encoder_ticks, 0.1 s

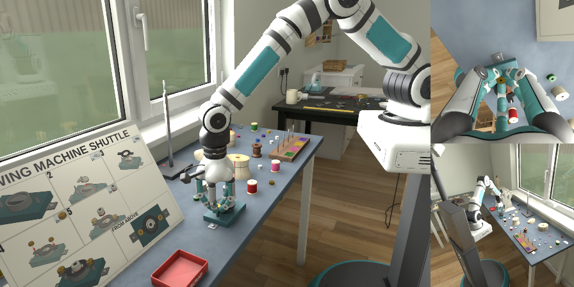R joints -26 44 92 0 43 117, 587 256 53, 1 0 -100, -2 -100 0, 12, tips 0 -15 147, 11 -3 146, 7 9 149, -10 11 146, -15 -7 147. Torso joints 637. Base. Camera 432 965 506, 20 -92 -35, -98 -20 -3
1753,2549,3096,2043,2542,3382,12,0,-15,147,11,-3,146,7,9,149,-10,11,146,-15,-7,147,637,0,0,2048

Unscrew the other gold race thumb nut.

1753,2547,3102,2046,2538,3073,0,0,-5,142,0,-1,140,-1,-6,138,-2,3,141,-3,1,140,637,0,0,2048
